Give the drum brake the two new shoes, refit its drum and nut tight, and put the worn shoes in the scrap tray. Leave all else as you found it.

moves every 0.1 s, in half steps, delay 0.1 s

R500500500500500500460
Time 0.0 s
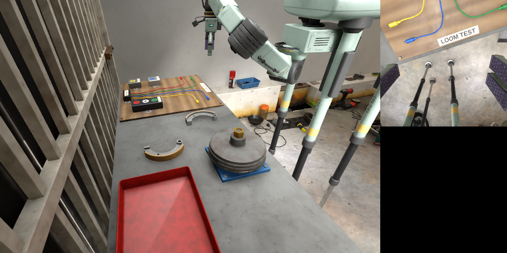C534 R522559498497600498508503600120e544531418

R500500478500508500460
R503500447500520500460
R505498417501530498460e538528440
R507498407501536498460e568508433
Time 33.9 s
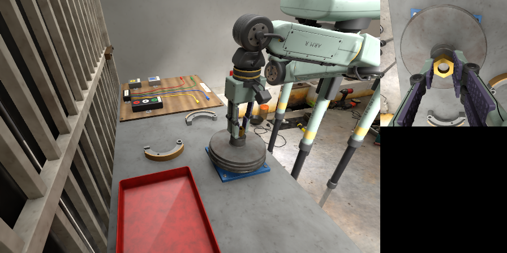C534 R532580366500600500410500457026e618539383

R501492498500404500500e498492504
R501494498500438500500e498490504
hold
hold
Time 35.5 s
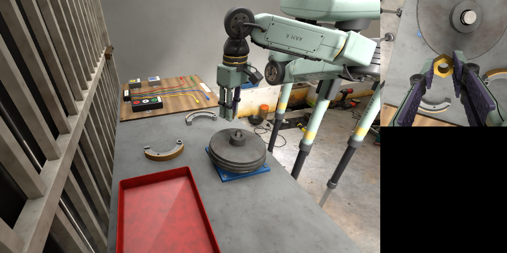C534 R528577385500600499420500440026e615540381

R490540550500538500500
R490544544500538500500
R492548540500538500500e487538486
R494552534502536501500e489532489
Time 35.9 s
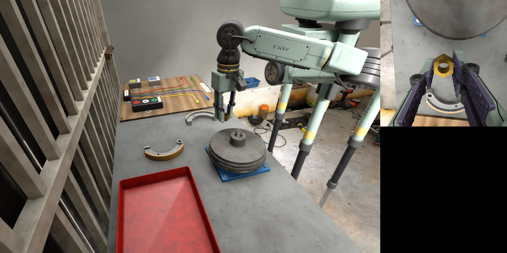C534 R526586396500600499407500464026e612546379

R495554526502534501500e496520494
R497554516500534500500
R498552510500530500500
R499542506500520500500
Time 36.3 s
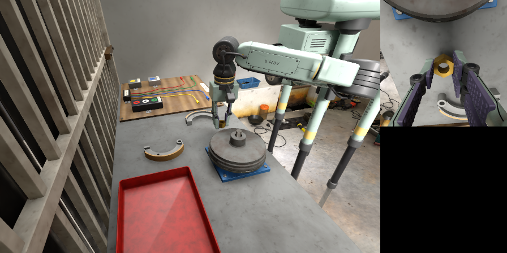C534 R525596401500600500401500486026e611552377

R501532503500510500516
R501516498
hold
R500500500
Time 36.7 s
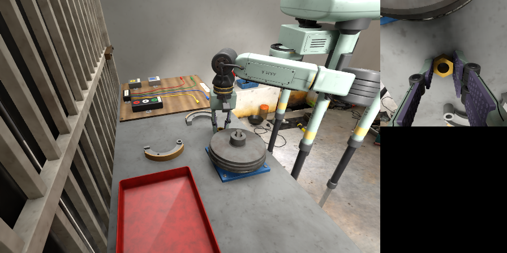C534 R525605402500600500400500499028e611556376

hold
hold
hold
hold
R500474500497502501500
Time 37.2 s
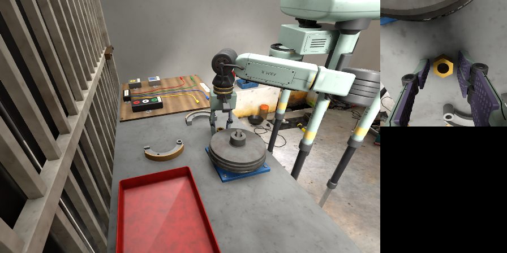C534 R525605402500600500400500499042e611556376

R500452500496502500500
R500462500e492498499
Re489532491
Re483548488
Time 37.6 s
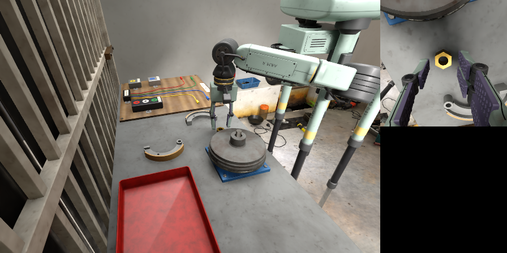C534 R525598402500600498400500500042e610553376

R501492498494504499520
R503466493480510500500e502452510
R504446484471516501500e512410523
R507440475467518501500e516420524
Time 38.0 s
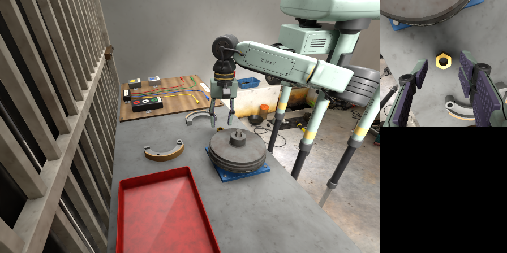C534 R525593401499599489400500505051e608555376

R508444466466518503500
R510446461465520505500
R514450456467520506500
R515456450466520507500
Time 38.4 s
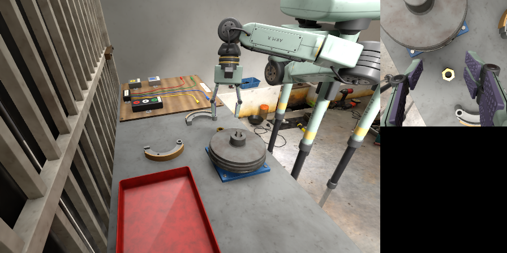C534 R527583395494595468401500517062e612542380

R515462445466518509500
R515468443467518510500
R518472442467518510500
R517480440467520512500
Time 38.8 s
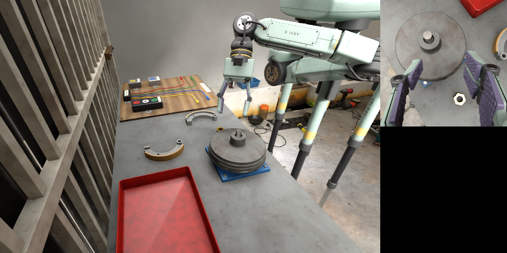C534 R530573382481582446406500533062e623541383

R516492442469518513500e568550509
R513506453476516511500e552572500
R509514469481512509500e536574496
R504510484489506506500e519546497
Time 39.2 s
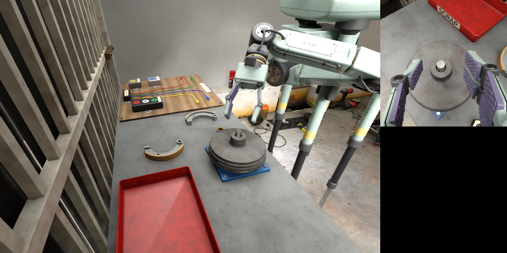C534 R533572372468568434410500544062e637551385

hold
hold
hold
R499500502
R497500501 B500499501
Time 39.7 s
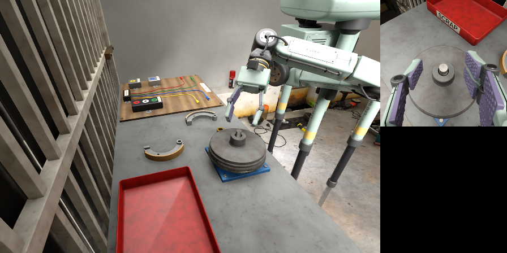C534 R534573370465564432411500546062e639557385

R497500503 B500499503
R494500504500502500500 B500498505
R491500507500504500500 B500498506
R490500509500504500500 B500497508
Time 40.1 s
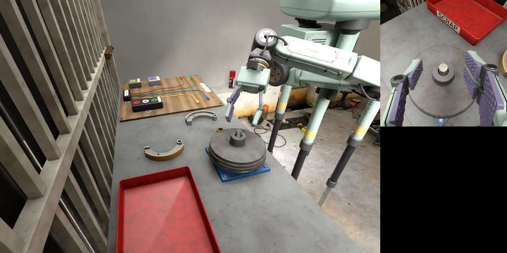C534 R534573370465564432411500546062e639557385

R487500510500504500500 B500496510
R485500509500504500500 B500495512
R482500512500504500500 B500495513
R481500514500506500500 B500495514
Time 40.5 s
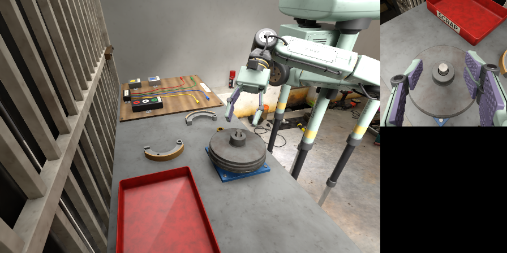C534 R534573370465564432411500546062e639556385

R481500514500506500500 B500494515
R479500515500508500500 B500493517
R478500517500508500500 B500493518
R475500518500508500500 B500493519
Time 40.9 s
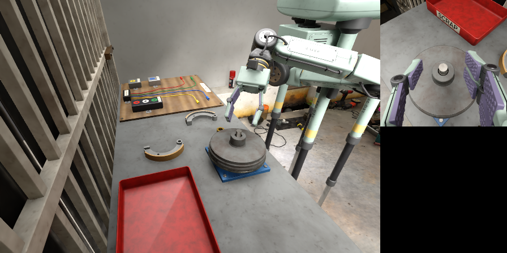C534 R534573370465564432411500546062e639556385

R472500519500508500500 B500492520
R472500521500508500500 B500492521
R474500521500508500500 B500492522
R472500521500510500500 B501491523
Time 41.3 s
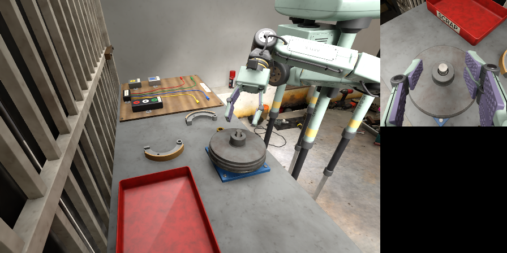C534 R534573370465564432411500546062e639555385

R470500520500510500500 B501491523
R468500523500510500500 B500491524
R471500522500510500500 B500491524
R469500522500510500500 B500490525
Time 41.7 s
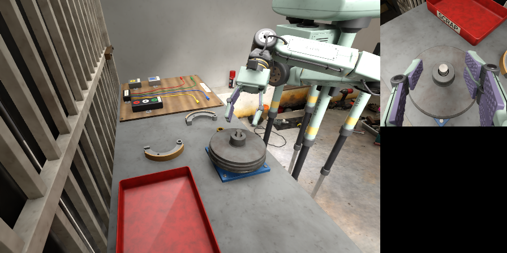C534 R534573370465564432411500546062e640553386

R466500523500510500500 B500490525
R468500523502510501500 B500490525
R471500522502510501500 B500491525
R469500522500510500500 B500491525
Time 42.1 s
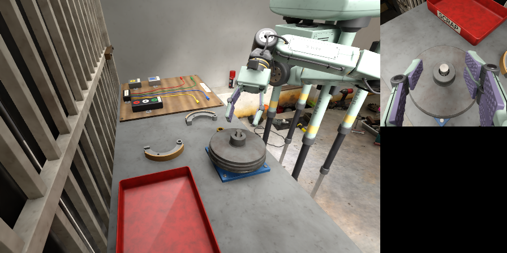C534 R534573369465565432411500546062e641552386

R468500523500510500500 B500491524
R471500522500508500500 B501491523
R469500522500510500500 B501491523
R471500518500510500500 B500491522
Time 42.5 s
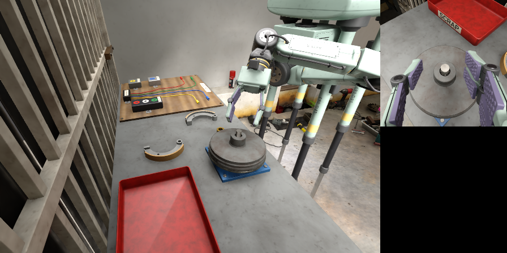C534 R534573369465564432411500545062e641551387

R472500519500508500500 B500491522
R474500519499508502500 B500492520
R475502518500508500500 B500492520
R478500517500508500500 B500493519
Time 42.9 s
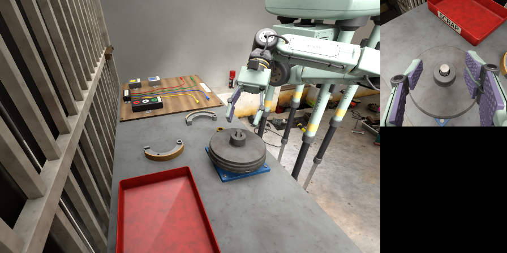C534 R534573369465564432411500546062e641550387

R479498515500506500500 B500493518
R479500515500506500500 B500494516
R481502514500506500500 B500495514
R484500513500506500500 B500495513
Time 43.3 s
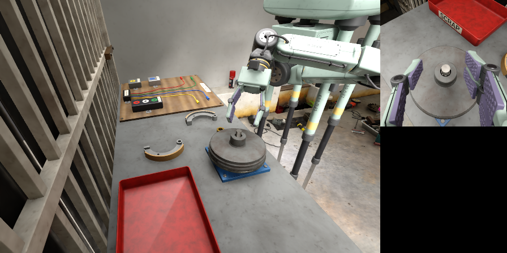C534 R535573369466564432411500545062e642549388

R485500509500504500500 B500495512
R488500508500504500500 B500496510
R489500506500504500500 B500497508
R491500505 B500498507
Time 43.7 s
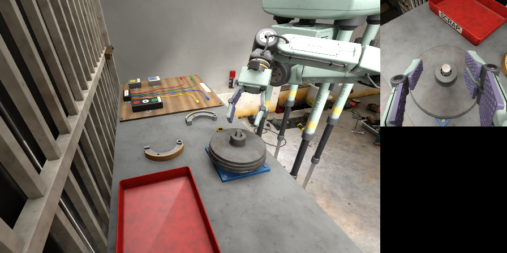C534 R535573369466564432411500545062e642549388

R493500506500502500500 B500498505
R496500505 B500498503
hold
hold
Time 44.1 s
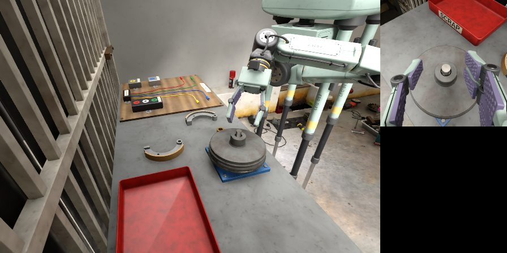C534 R535573369466564432411500545062e642549388

hold
R493514491497510503497
R485528485491520505500
R488536486491520505500
